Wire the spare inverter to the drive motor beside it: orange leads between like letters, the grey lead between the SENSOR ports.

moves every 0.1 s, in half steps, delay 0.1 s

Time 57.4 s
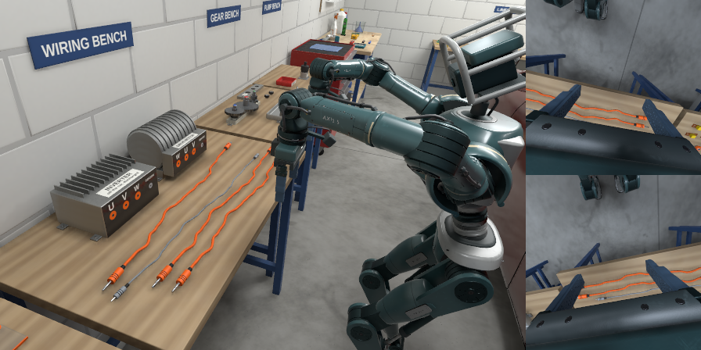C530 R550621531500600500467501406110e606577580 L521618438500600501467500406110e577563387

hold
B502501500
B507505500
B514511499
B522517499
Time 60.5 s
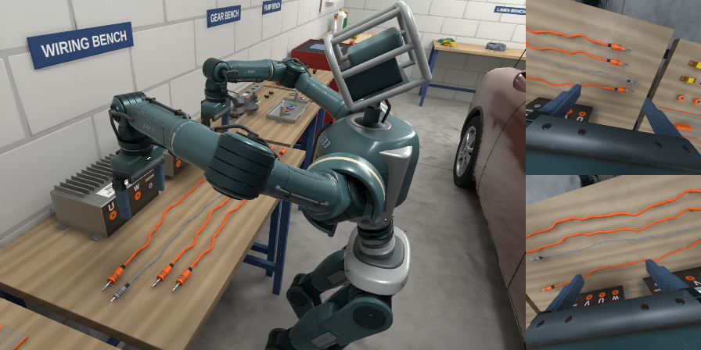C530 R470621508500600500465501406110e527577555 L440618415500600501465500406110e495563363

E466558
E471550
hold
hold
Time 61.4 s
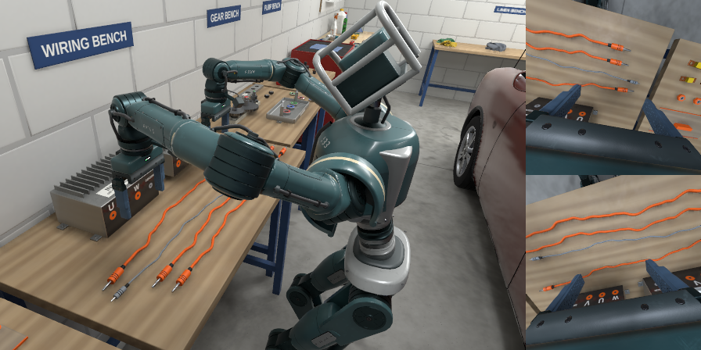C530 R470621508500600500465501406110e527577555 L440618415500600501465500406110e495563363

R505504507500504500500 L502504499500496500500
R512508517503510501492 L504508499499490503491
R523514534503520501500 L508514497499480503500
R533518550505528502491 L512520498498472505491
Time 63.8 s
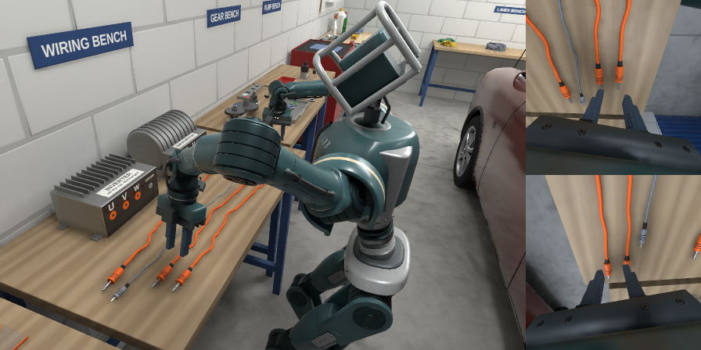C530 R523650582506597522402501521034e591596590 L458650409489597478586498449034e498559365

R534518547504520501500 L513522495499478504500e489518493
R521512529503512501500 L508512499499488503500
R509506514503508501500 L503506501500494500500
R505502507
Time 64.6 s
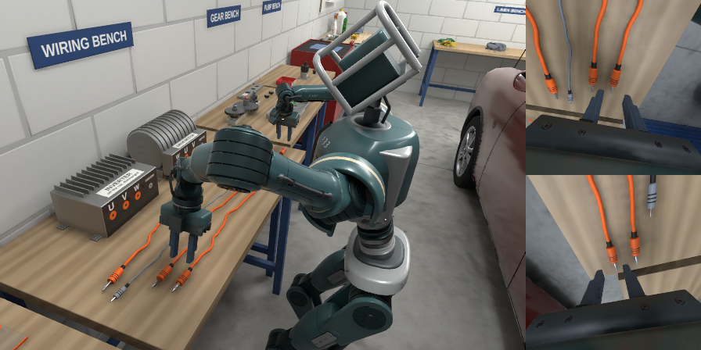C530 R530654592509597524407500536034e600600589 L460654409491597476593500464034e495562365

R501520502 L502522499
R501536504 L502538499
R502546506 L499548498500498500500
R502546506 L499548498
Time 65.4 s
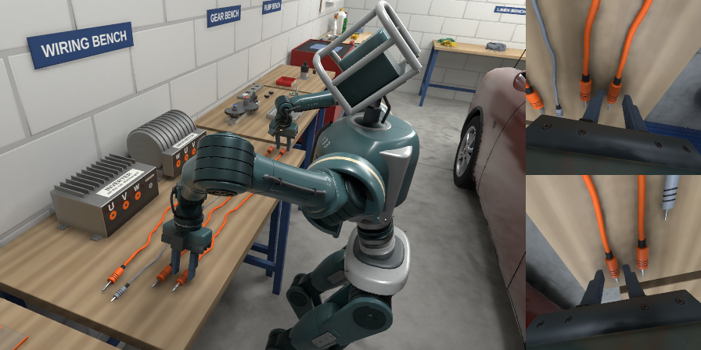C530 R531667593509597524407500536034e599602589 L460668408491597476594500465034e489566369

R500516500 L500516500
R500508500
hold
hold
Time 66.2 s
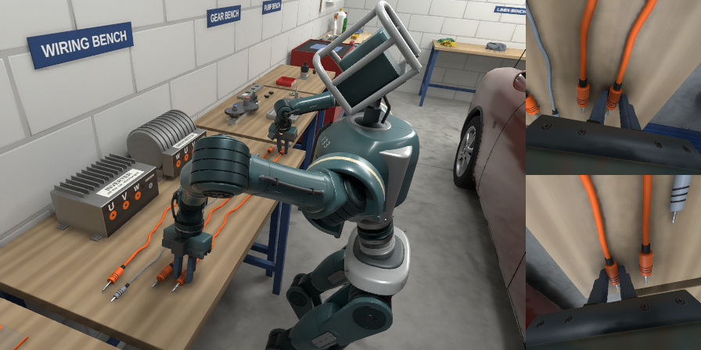C530 R531670593510597524407501536018e598602590 L460671408490597476593501465019e487568370

hold
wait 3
R497486499500496500500 L501488502500502500500
R492472494500492500500 L501474502500504500500
R481456481501482502500 L501456504500508500500
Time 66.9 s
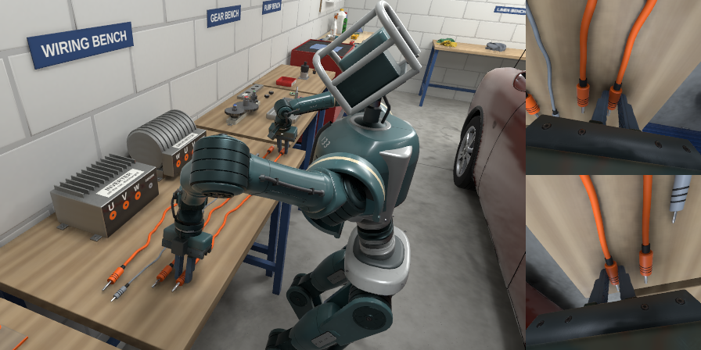C530 R530669593510597524406501535017e599602590 L460670408490597476593500464017e488568369

R468446469500474500500 L501446504499510498500
R455450457500468500500e465474502 L501452504499512498500
R448462451498464501500 L501466502500512500500
R444470446498462501500 L499474503500510500500
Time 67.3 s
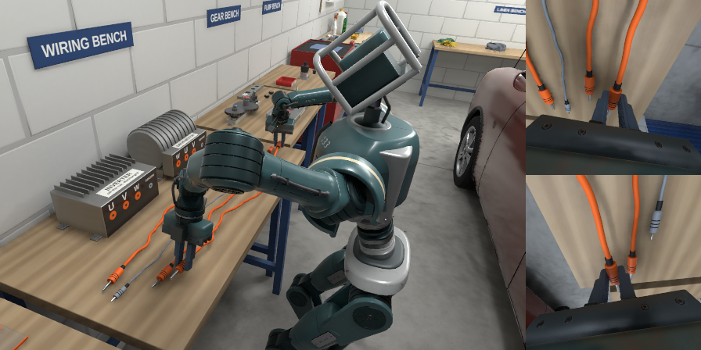C530 R524659587505597526402500518017e594599590 L460660409489597476591500458017e492564366

R441476442498462501500 L499478503500508500500
R441482442500462500500 L498482501500508500500
R444484444500462500500 L500486500502510499500
R441484442498462501500 L500488500502510499500
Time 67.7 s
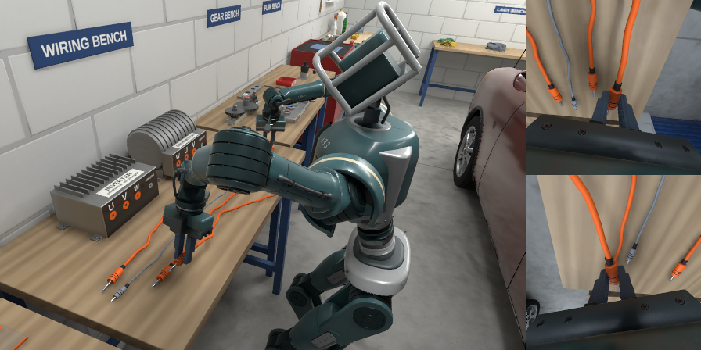C530 R512654575498597526401500489017e583594590 L460655409487596477587500452017e495562365

R440484441499462503500 L500488500500508500500
R440486441499462503500 L500490500500508500500
R441488442500462500500e441480483 L501490502500508500500
R443488442500462500500e439478477 L500490500500508500500
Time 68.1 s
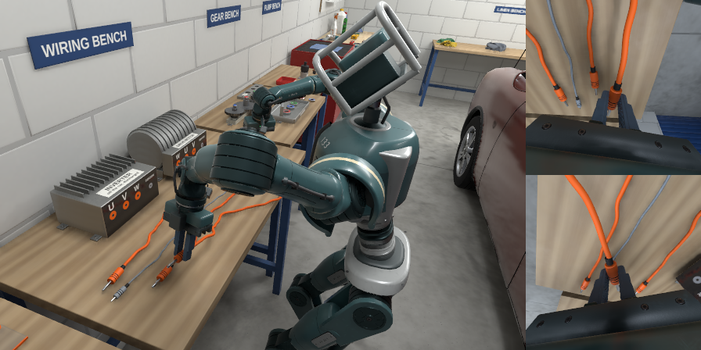C530 R499651563490597524408500462017e570590588 L460653409486597479584500446017e497562363

R442488440498462501500 L498490501500508500500
R442488440499462503500 L500492500499508498500
R441488442501464502500 L500492500500508500500
R443488442500464500500 L498490501500508500500
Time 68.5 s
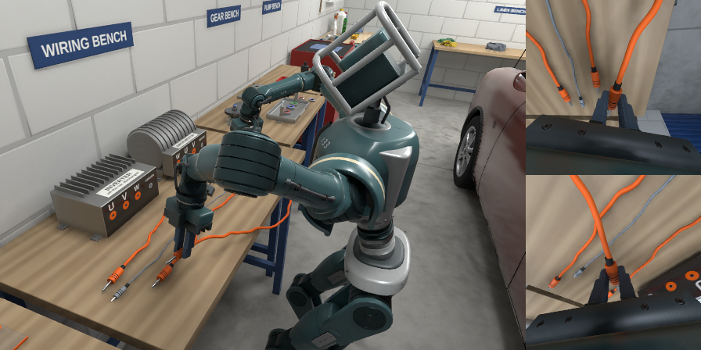C530 R487648550483597520422499437017e557587583 L460651409485597479580500441017e498562362

R442488438498462501500 L498490501500508500500
R442488440499462503500 L498490501502508499500
R443488442501462502500 L501492502502508499500
R446488443500464500500 L500492500500506500500
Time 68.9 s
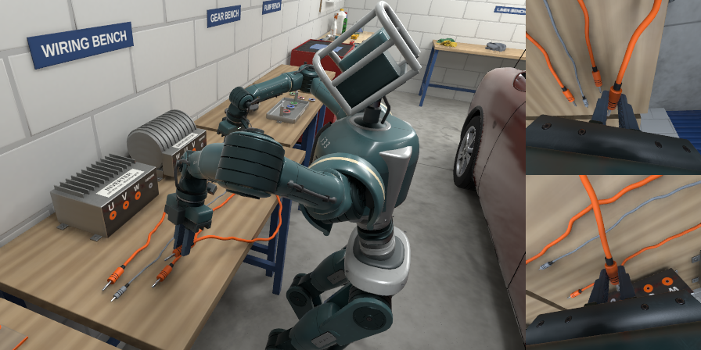C530 R474646537479597514443499418017e545586576 L460649410483597480577500436017e499562361

R453490451500468500500e460492465 L500492500500506500500
R466494465500478500500
R479496478500486500500 L502496499500504500500
L500498500
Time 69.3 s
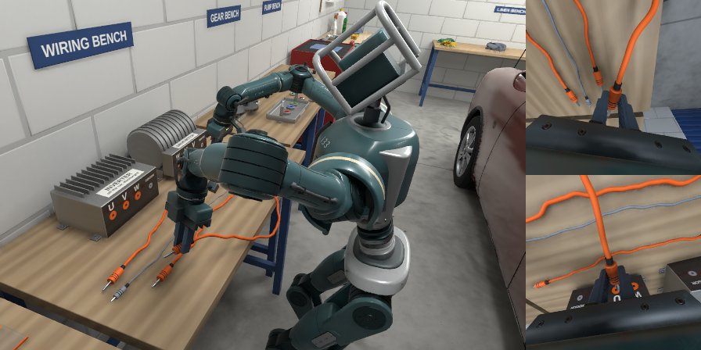C530 R464644527476597509463500407017e536585569 L460647410482597481574500432017e500561360

R497498499
hold
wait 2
L499500498
L498498494500498500500
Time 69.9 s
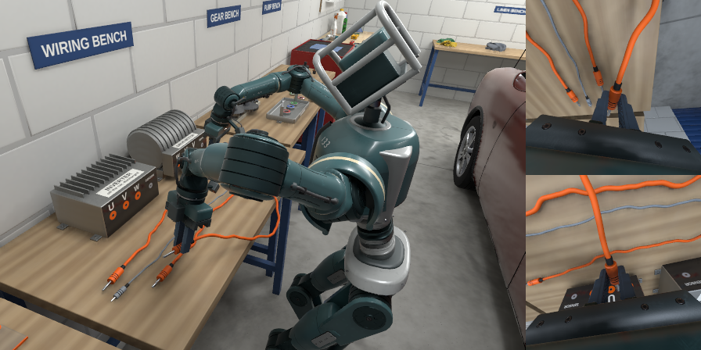C530 R463643525476597508466500406017e535585568 L460647410482597481573500432017e500561359

L496494489
L493490481502496499500
L491486474
L490486467503494501500e524504477
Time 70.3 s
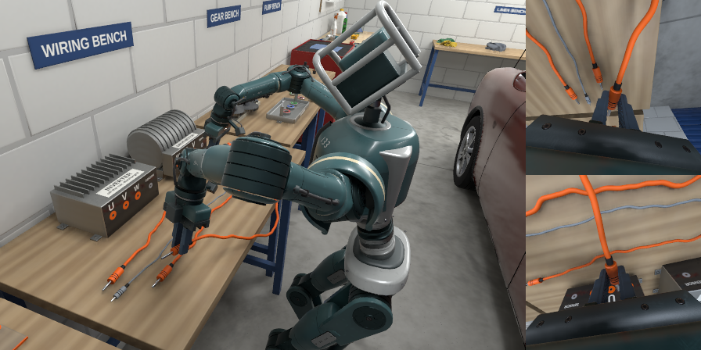C530 R463643526476597508466500406017e535585568 L459646407483597481574500433017e502562357

L491484463503494501500e527504475
L491484458503494501500e530510472
L492486454503494501500e533516467
L491488452503496501500e534520464
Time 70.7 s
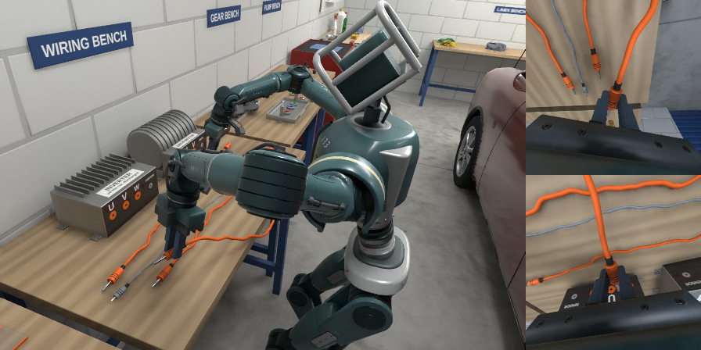C530 R463643526476597508466499406017e535585568 L457643401483597483576502435017e507564351

L494490453503496503500
L497496456505498502500
L497504461505504502500e527562456
L498510475505508502500e513584459
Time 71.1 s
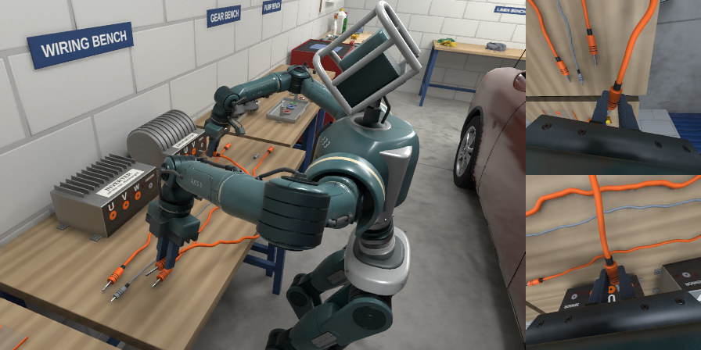C530 R463643526476597508466499406017e535585568 L455641389481597486578506438017e515570343

L496514489504508501500e502594465
L496512499503510501500e492598477
L497510503503508501500e488606485
L499506503501506502500e487606494
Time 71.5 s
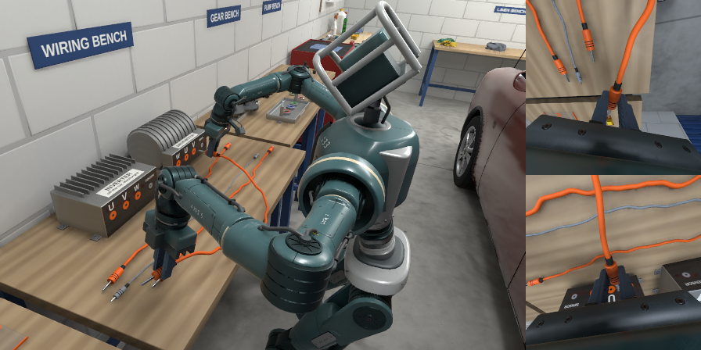C530 R463643526476597508466500406017e535585568 L454643386479597490574509433017e516590336

Re500502500 L498504505500506500500e486582503
L497506510502506499500
L495506515503510501500e494506500
L496510518503514501500e496500499
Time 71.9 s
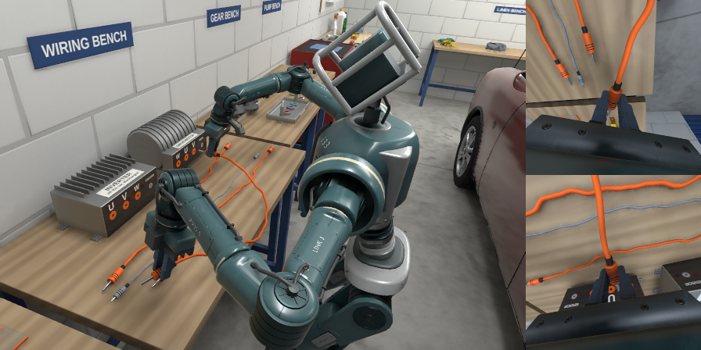C530 R463643525476597508466500406017e535585568 L454644387478597492571510430017e513606335

L494508524504518501500e491504503
L490508531504520501500e483514506
L488508538504524501500e478516510
L488504545504526501500e473518514
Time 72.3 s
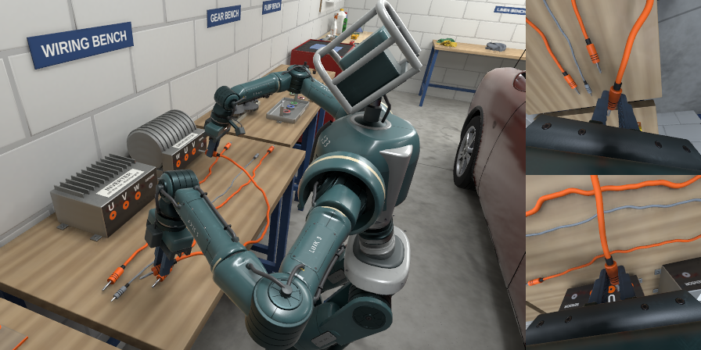C530 R463643526476597508466500406017e535585568 L452646392477597497561512422017e511607336

L488500551506528500500e471512515
L490498555506530500500e467508520
L489492557506532500500e467510520
L489490557504534501500e464504524
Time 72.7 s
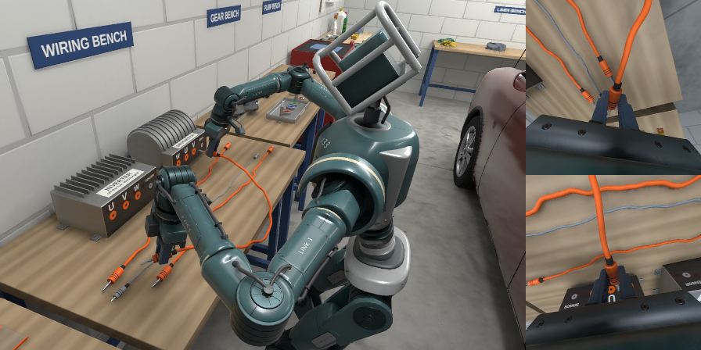C530 R463643526476597508466500406017e535585568 L450647403477597506544516412017e505610340

L491488557504532501500e466498523
L494484553504530499500e468496522
L494482549504528499500e468494524
L495482544504526499500e473490520
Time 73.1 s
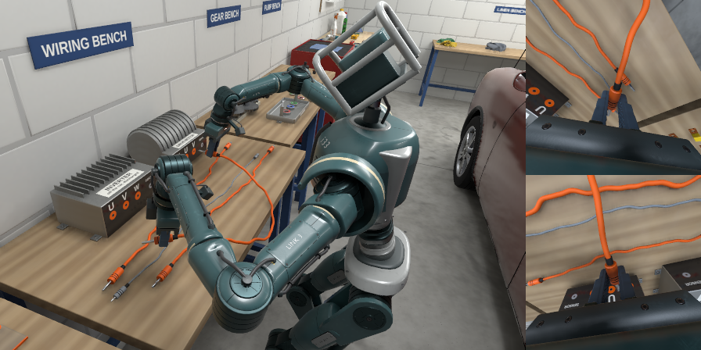C530 R463643526476597508466500406017e535585568 L448644415480597514522518404017e497611345

L495482540504524499500e474486522
L498482535504522499500e479490518
L497484529504518499500e484490514
L498488524502514499500e487490511
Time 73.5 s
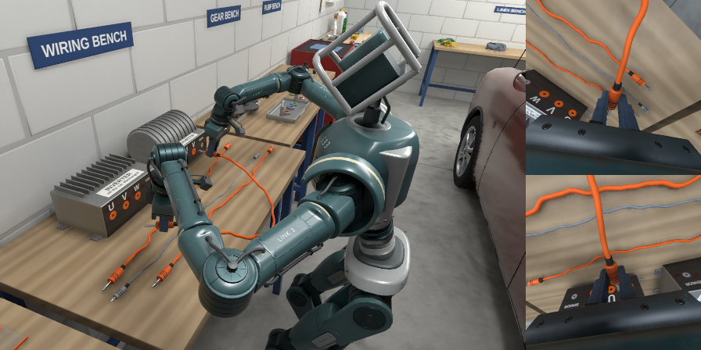C530 R463644526476597508466500406017e535585568 L447641423484597520504521402017e492608350

L498490518502510499500e489492510
L500492513500508500500e491496510
L499496504500504500500e498496501
hold
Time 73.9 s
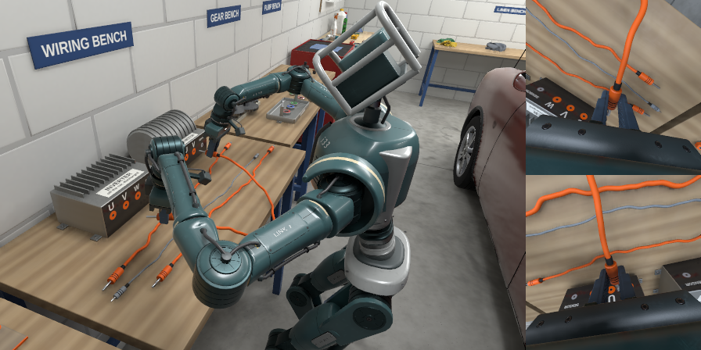C530 R463644526476597508466500406017e535585568 L447638427486596522496522402017e489607352

L500500500
hold
hold
hold
R499502498 L498504511498502501500
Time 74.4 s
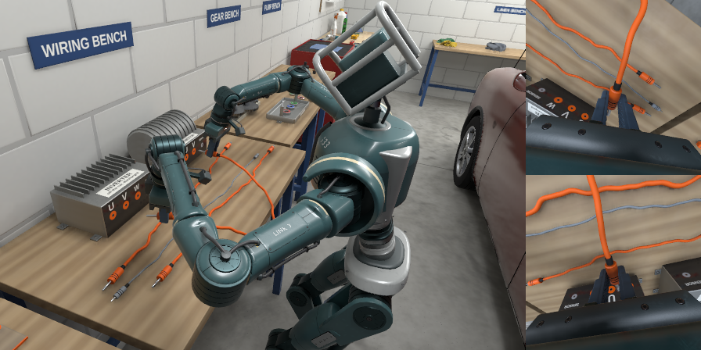C530 R463643526476597508466500406017e535585568 L447638428486596522496522403017e489606353

R494506496 L494508525496506501500
R489512493 L487518552493510505500
R487516492 L480526573492514507500
R484520491 L477530589490516508500
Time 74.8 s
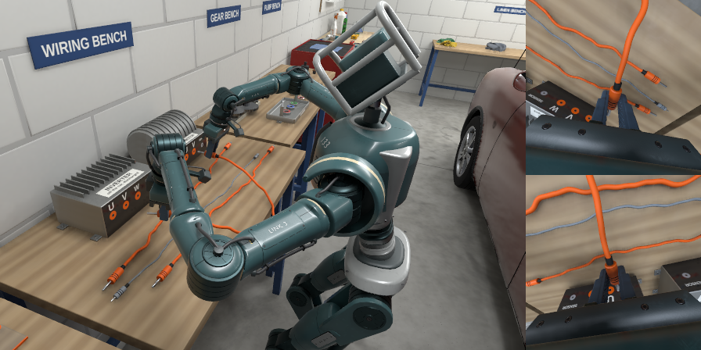C530 R462645525476597508466500406017e534586567 L446640433485597520491519402017e485607357

R483522489 L474532594488516508500
R481522488 L473534597488518508500
R480522490501500502500 L472532595489518510500
R478520493 L471528585491516510500
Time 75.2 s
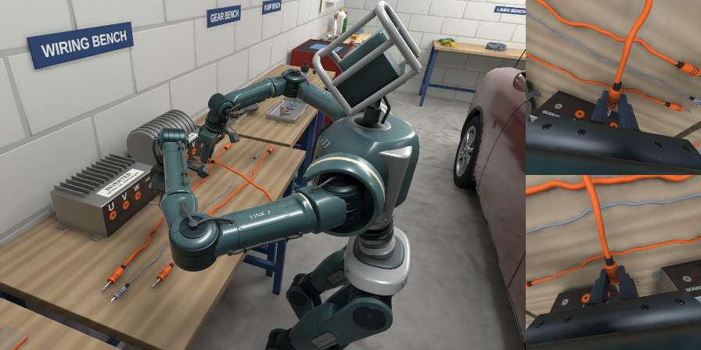C530 R458649522476597508466500406017e530588564 L440647453482597514478510403017e474610376

R479518495 L471526572492514507500
R476514498 L472520553494510506500
R475512502 L475516537495508504500
R482510504 L480510520497504503500
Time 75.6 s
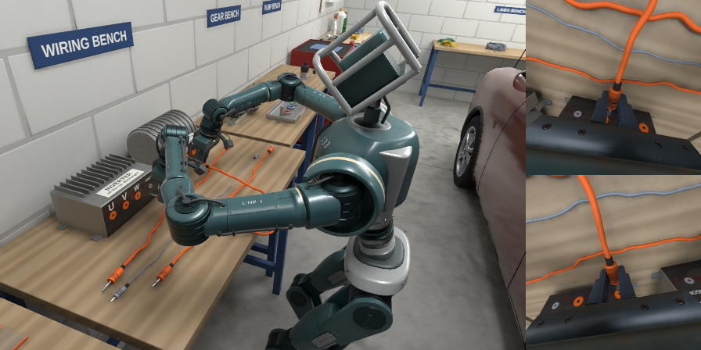C530 R453653521475597509466500406017e527591561 L434653469477597509468502405017e470611393

R488506502 L486506509
R492502503 L492502503
R496500501 L496502501500502500500
R498500501 L498500501e501492496
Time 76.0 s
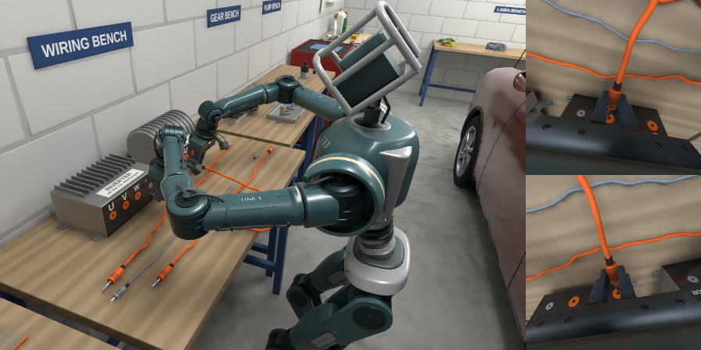C530 R450655522475597508466500406017e525592560 L431655472476597508466500406017e469612397

R498500501502500499500 L500500500500500500500
L499498498
hold
hold
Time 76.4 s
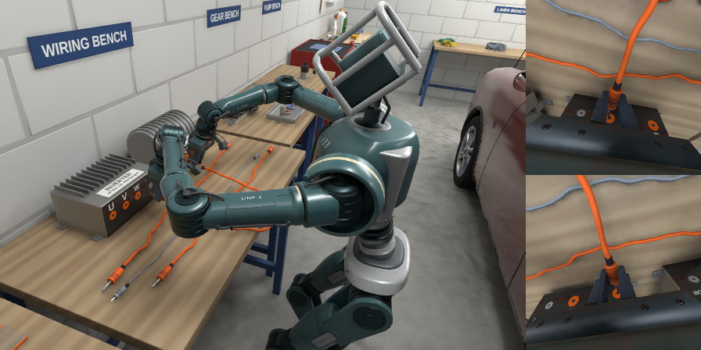C530 R450655522476597509466500406017e525592559 L431655472476597509466500406017e469611397

hold
R497504503 L494506500
R492508507 L485510501
R485512512500498500500 L479516501
R481514513 L475516501
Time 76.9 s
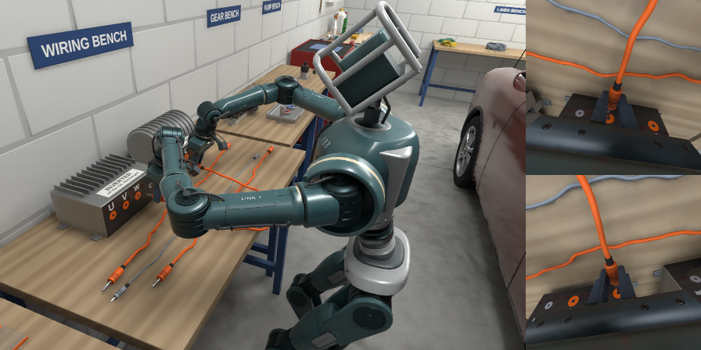C530 R449656523476597509466500406017e525593559 L429656472476597509466500406017e469611397

R483510511 L477510502
R486504507 L482504504
R485498505 L485500505
R485498505 L485500505
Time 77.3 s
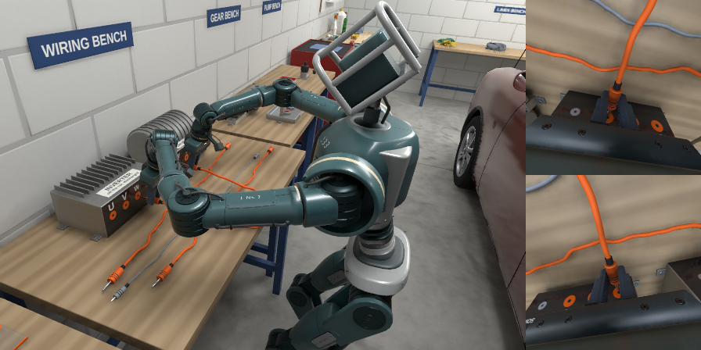C530 R445658525476597509467500406017e523595558 L425658472476597509466500406017e469612400

R481500507 L481498507
R477500508 L479498507
R476500509 L477500508
R476500509 L476500509
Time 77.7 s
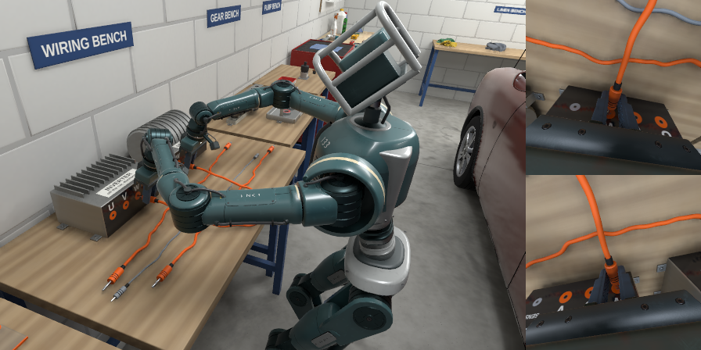C530 R441658527476597509467500406017e522596555 L421658473476597508466500406017e469612403

R472500510 L472500510
R471500513 L472500510
R467500514 L468500511
R469500513 L472500510
